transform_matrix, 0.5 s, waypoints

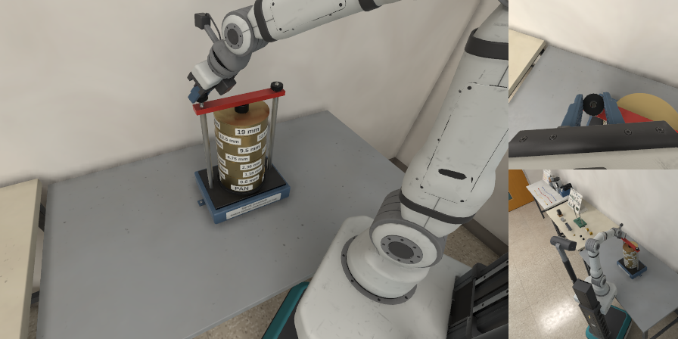R 586 -15 1163, 64 -2 -77, -3 -100 -1, 32. Base. Camera 150 394 1489, 39 -59 -70, -82 -57 3
matrix: 0.768 -0.032 0.640 0.586 -0.028 -0.999 -0.016 -0.015 0.640 -0.005 -0.768 1.163; gripper: 0.032
base: 0.000 0.000 0.000

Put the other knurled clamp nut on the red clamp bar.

matrix: 0.770 -0.025 0.638 0.586 -0.020 -1.000 -0.015 -0.015 0.638 -0.002 -0.770 1.153; gripper: 0.015
